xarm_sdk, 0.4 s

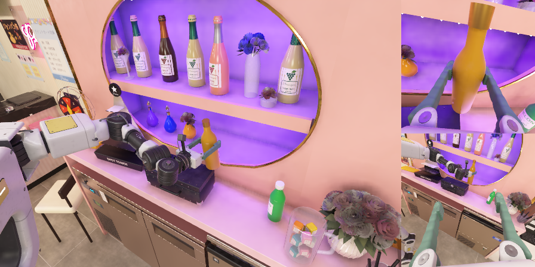R 423 -331 413, 40 89 -21, 87 -31 38, 124. L 750 290 293, 77 63 -7, 63 -78 -2, 63. Camera 583 -468 843, 14 83 -55, 98 -21 -7
right.set_servo_cartesian([422.5, -330.9, 412.9, 118.6, -64.3, 129.6])
right.set_gripper_position(850)
left.set_servo_cartesian([750.3, 289.9, 292.5, -166.8, -85.8, 25.9])
left.set_gripper_position(431)

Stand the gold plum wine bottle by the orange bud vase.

right.set_servo_cartesian([421.2, -331.4, 413.2, 118.4, -64.3, 129.7])
left.set_servo_cartesian([765.5, 337.4, 286.7, -167.8, -88.5, 31.8])
left.set_gripper_position(367)
